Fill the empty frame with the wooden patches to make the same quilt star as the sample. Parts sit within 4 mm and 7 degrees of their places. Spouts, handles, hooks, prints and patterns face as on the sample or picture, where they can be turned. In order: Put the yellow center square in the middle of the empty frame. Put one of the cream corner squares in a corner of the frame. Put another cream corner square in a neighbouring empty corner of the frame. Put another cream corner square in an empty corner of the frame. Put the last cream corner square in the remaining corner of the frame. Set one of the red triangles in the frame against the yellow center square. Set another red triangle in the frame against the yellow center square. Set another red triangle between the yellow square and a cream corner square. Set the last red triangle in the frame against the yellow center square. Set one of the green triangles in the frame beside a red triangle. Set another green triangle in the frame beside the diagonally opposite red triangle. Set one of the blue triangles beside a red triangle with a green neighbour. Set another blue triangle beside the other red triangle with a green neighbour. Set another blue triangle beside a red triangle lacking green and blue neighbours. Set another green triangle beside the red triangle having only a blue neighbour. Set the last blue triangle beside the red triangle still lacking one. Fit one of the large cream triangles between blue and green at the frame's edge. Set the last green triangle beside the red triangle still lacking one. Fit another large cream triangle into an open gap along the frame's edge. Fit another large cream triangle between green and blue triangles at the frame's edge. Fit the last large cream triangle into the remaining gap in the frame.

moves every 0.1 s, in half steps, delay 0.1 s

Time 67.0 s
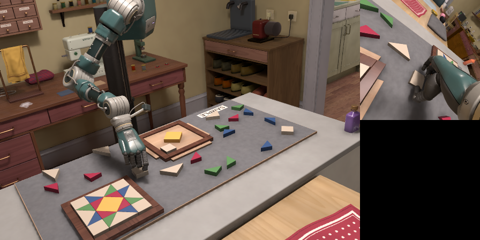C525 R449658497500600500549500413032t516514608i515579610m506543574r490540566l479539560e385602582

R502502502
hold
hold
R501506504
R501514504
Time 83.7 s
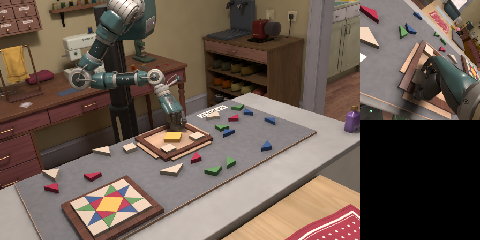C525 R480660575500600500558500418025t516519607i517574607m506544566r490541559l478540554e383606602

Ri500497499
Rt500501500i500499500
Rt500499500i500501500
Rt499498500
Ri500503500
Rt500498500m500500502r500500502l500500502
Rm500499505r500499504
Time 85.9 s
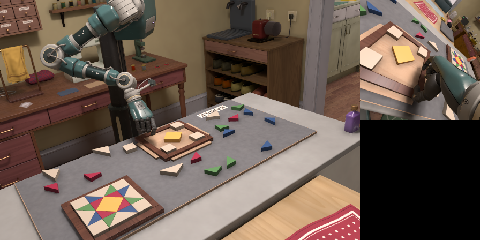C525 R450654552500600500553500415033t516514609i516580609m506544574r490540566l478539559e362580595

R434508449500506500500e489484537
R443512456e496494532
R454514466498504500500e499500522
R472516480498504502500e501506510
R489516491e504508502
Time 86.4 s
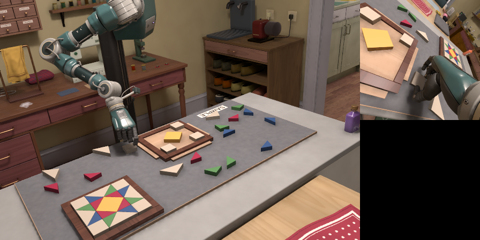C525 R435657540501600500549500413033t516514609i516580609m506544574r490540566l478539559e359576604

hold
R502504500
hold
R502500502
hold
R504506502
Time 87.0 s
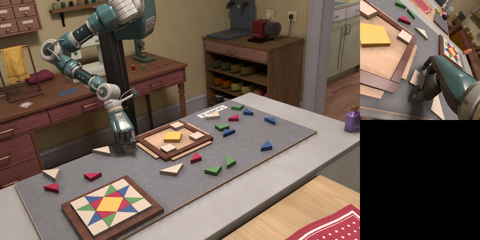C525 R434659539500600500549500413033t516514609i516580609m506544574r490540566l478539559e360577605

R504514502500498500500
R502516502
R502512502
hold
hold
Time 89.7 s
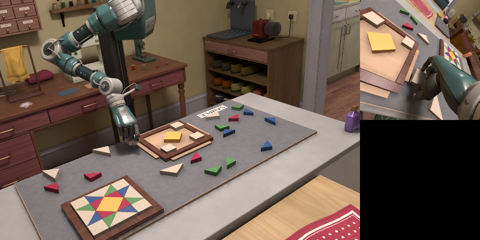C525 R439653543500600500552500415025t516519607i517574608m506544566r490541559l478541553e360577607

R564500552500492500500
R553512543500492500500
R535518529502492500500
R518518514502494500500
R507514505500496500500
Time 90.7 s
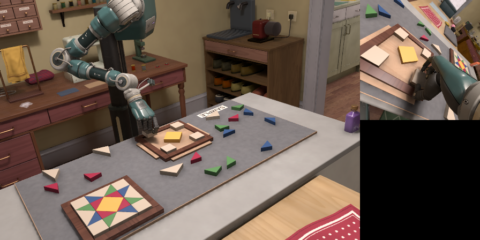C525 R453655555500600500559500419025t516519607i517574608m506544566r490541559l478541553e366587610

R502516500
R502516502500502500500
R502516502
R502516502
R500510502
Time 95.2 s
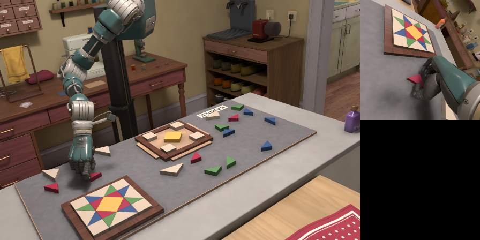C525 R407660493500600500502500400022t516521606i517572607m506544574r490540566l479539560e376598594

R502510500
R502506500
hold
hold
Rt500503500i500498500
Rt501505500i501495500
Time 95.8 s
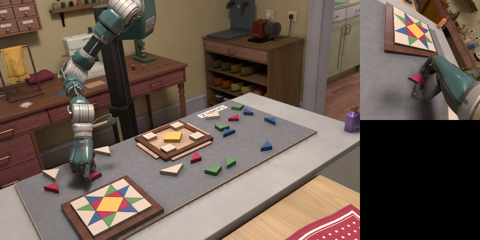C525 R407662493500600500503500400022t516521606i517572607m506544574r490540566l479539560e376598594

hold
Ri501495500
Rt500502500i500495500
Rt500498500i500499500
Rt500499499i500499499m500500498r500500498l500500498
Rt500501499i500498499m500500497r500500497
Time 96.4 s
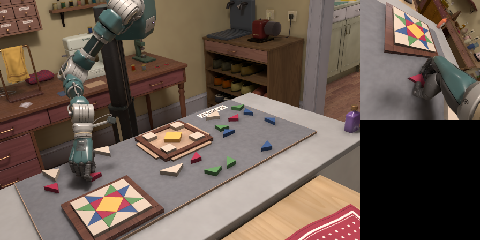C525 R407662493500600500503500400016t517525607i517567608m506544574r490540566l479539560e376598594

Rt500502500m500500497l500500497
Ri500498500m500500497r500500498
Rr500501498l500501498
hold
R504494502t500501499m500500499
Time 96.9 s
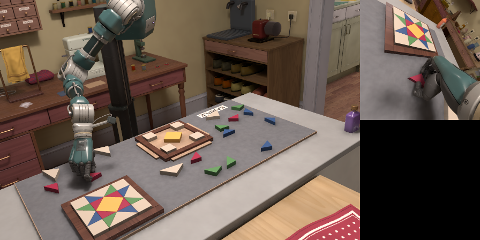C525 R407662493500600500503500400016t517525607i517567608m506544570r490540563l479539556e376598594

R506484503
R513472510
R528464518500502500500
R548466532500504500500
R569470543500506500500
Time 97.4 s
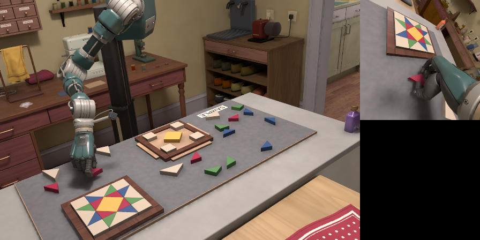C525 R409657495500600500502500400015t517525606i517567608m506544569r490541562l478540556e376598595

R582478551500506500500
R590482556500506500500
R591488558500506500500e523522509
R591490558500506500500e502502488
R589492558500506500500e501498478
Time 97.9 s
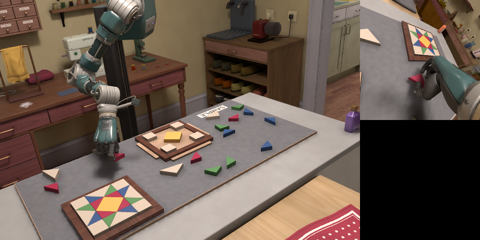C525 R429651508500600500497500400015t517525606i517567608m506544569r490541562l478540556e382605602

R591496558502506500500e520514484
R593498558502504500500e527518479
R593498558500504500500e535524480
R591500558500506500500e548532490
R589504558502506500500e559538495
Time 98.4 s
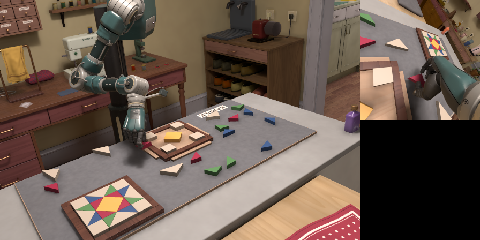C525 R452650522500600500492500400015t517525606i517567608m506544569r490541562l478540556e386608597

R584506555502506500500e554532489
R576508550500506500500e545524479
R561510540500506500500e540518483
R546512532
R528512520502504500500
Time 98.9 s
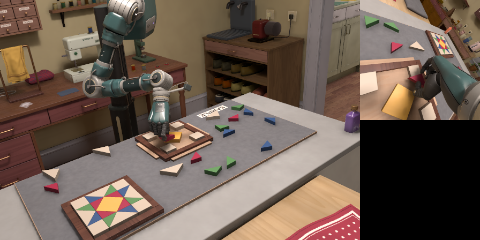C525 R472652536500600499486499401015t517525606i517567608m506544569r490541562l478540556e399615595

R515512512
hold
R502504502500500498500
R500500502
hold
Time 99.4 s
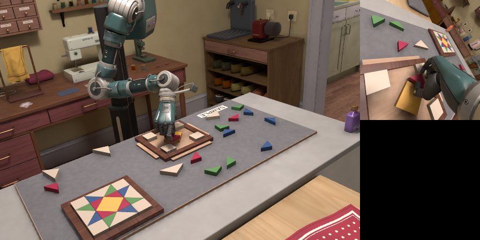C525 R476654538500600500484500401015t517525606i517567608m506544569r490541562l478540556e403617596

R500498502
hold
hold
R500498502
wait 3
R498506502
R498514502
R500518502
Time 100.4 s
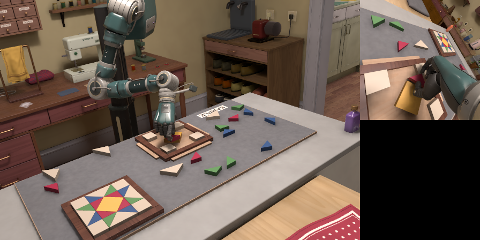C525 R476655538500600500484500401015t517525606i517567608m506544569r490541562l478540556e403617596

R500516502
R498510504
R495506505
R493504507
R493502507
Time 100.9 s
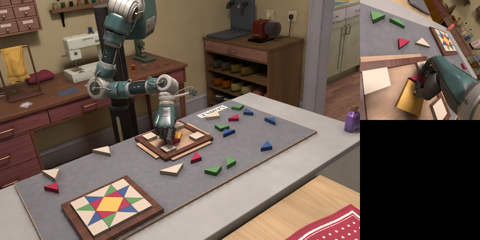C525 R475658538500600500484500401015t517525606i517567608m506544569r490541562l478540556e402617598

hold
hold
hold
R502500502500498500500
hold
Rt499500500i500499500
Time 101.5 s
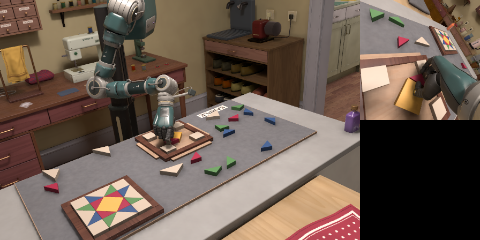C525 R474659539500600500485500401015t517525606i517567608m506544569r490541562l478540556e401617598

Rt500499500i500501500
Rt500498500i500502500
Rt500497500i500503500
Rt500499500i500503500m500500502r500500502l500500501
R502498502m500500503l500499502
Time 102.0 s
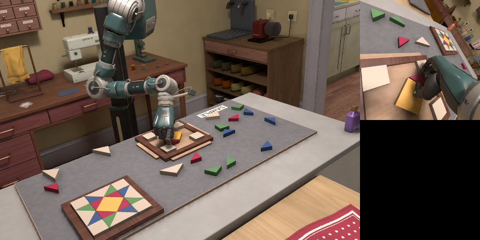C525 R474659539500600500485501401018t517523606i517569608m506544569r490541562l478540556e401617598

R502490502m500500504l501499503
R498484500t500498500i500502499r500500502
R477482489m500500502
R454484478500502502500i499502500l500500501e463482489
R432486465498504500500r500499501e451472490
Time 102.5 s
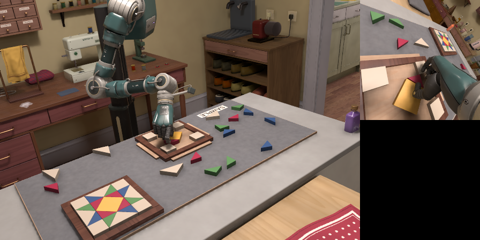C525 R474657539500600501485501401021t517522606i517571608m506544573r491541565l479539559e400616598

R421488458498506500500
R411490452500508500500
R408492450500508500500
R404494447500508500500
R404496447500506502500e448458497
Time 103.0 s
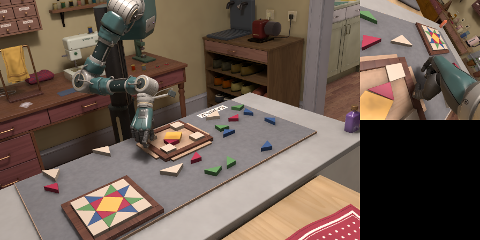C525 R453654527500600500480501402022t517521607i516573608m506544574r491540566l479539559e387608597

R404498447498506502500e452458496
R404498447498506500500e458462497
R404498447500508500500e466466498
R406498448500508500500e471466492
R406500448498508502500e473468491
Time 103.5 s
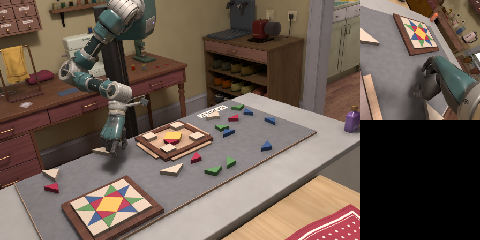C525 R428653512500600501474501403022t517521607i516573608m506544574r491540566l479539559e376598597

R406502448498506502500
R406502448500506500500e489488491
R406504448500508500500e501500492
R408504450498508500500e500496486
R408506450498506502500
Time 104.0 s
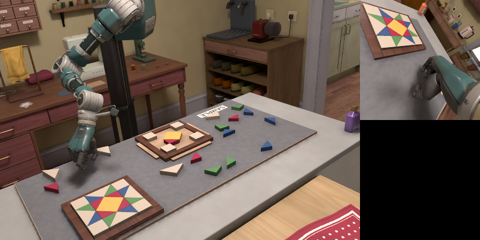C525 R403654498501600501468501405022t517521607i516573608m506544574r491540566l479539559e371593595

R413506453500506502500e498488469
R423508456500508502500e513508473
R438510464498508500500e517512476
R453512476498506500500e511506477
R471512486500504502500
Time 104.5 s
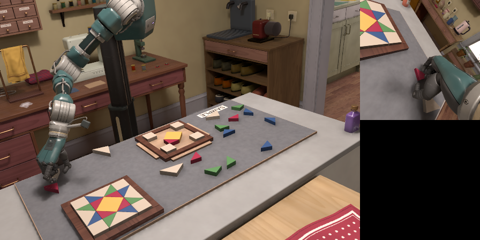C525 R382656485501600500462501407022t517521607i516573608m506544574r491540566l479539559e372592589

R489512495500504502500
R500508498
hold
hold
hold
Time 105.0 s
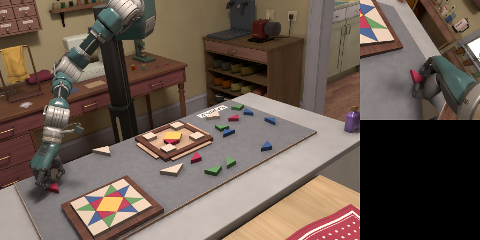C525 R378659483500600500460500408022t517521607i516573608m506544574r491540566l479539559e373593587

hold
hold
hold
R504498502
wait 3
R502508502
R502514502500498500500
R504516502
R504512501
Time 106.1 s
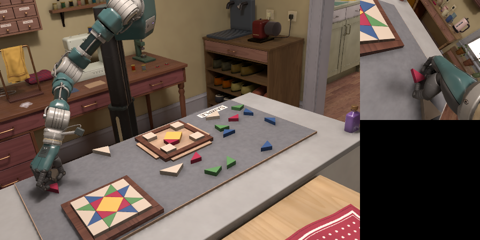C525 R378661483500600500461500408022t517521607i516573608m506544574r491540566l479539559e374593587

hold
hold
hold
Rt500505500i501495500
hold
Ri501495500
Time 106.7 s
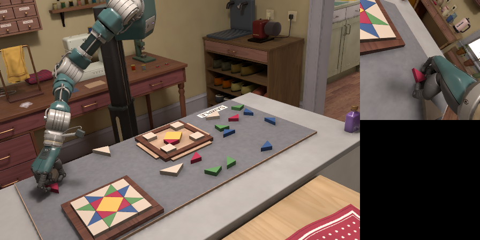C525 R378662483500600500461500408019t517523607i517571608m506544574r491540566l479539559e374594587

Rt500502500i500495500
Ri500495500
Rt500499499i500498499
Rm500500498r499501498l500500498
Rt500503499i500497499m500500497r500500497
Rm500500497l500500497
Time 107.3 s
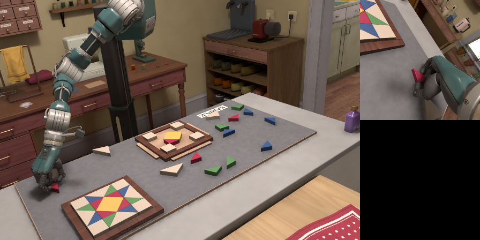C525 R378662483500600500461500408016t517524607i517566608m506544574r491540566l479539559e374594587

Rm500500497r500500498l500501498
Rt500502499
R502496502
R502488502r500501499
R511478507500496500500
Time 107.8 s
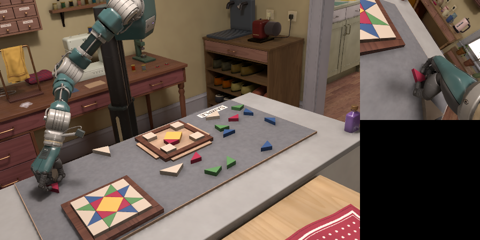C525 R378662483500600500461500408015t517525607i517567609m506544569r490540562l478540556e374594587

R526468519500488500500
R542466534500476500500
R557470545500468500500e485494540
R566478553500462500500e494504546
R574482556500460500500e502514549
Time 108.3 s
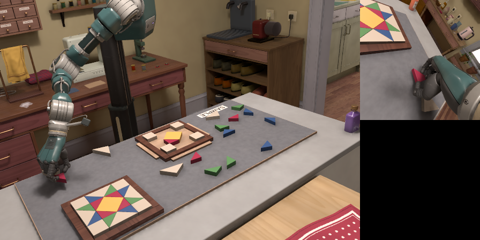C525 R385655489500600500475500403015t517525607i517567609m506544569r490541562l478540556e370591593

R574486556500460500500e501508542
R572490555500460498500e493496535
R570492555500460498500e485480526
R571494557500460500500
R571494557500460500500
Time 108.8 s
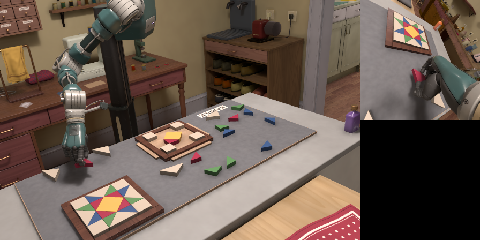C525 R403652503500600500510500400015t517525607i517567609m506544569r490541562l478540556e369592604

R573494558500460500500
R572496555502462498500
R571498557502462498500
R572498555500460500500
R573498558500460500500
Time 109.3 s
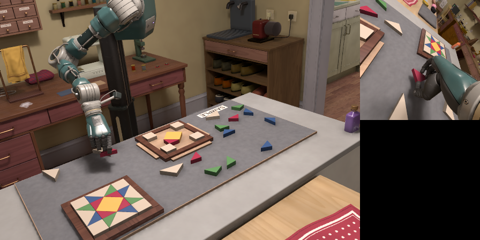C525 R420651518500600500543500410015t517525607i517567609m506544569r490541562l478540556e365586608

R573498558500460500500
R571500557502460498500
R572500555502460498500e497494477
R572500555500462500500i501496498e508512487
R573502558500462500500e515524492
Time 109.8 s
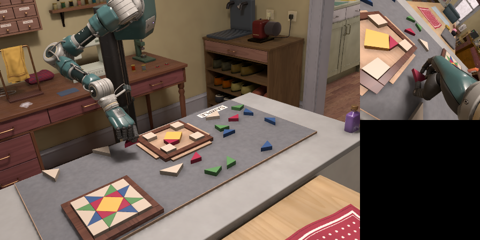C525 R438651533500600500572500431015t517525607i517567609m506544569r490541562l478540556e362582604

R571502557500460500500e517528490
R572504555500460500500e522532487
R572506555500460500500e526536487
R568508553502460498500e520526472
R559510546502460498500e512510455
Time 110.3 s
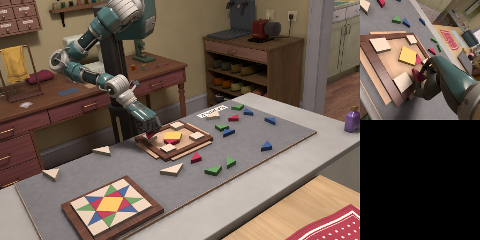C525 R456651547500600499592500460015t517525607i517567609m506544569r490541562l478540556e367590603

R540512531500466500500e504498450
R524512519500476500500
R511510509500488500500
hold
hold
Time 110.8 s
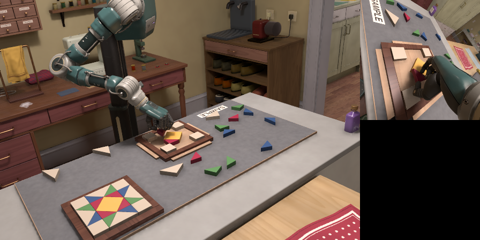C525 R465654554500600500599500485015t517525607i517567609m506544569r490541562l478540556e370591594

R502500502500500500500
hold
hold
R500502500
R500504500
R500508500
